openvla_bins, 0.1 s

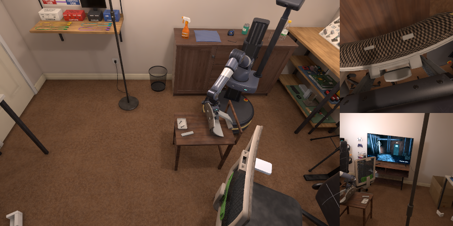R 385 0 1549, 29 62 73, -7 -74 67, 107. Base. Camera 1783, 4 -67 -74

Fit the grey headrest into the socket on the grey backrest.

117 121 119 128 128 128 224 128 128 128
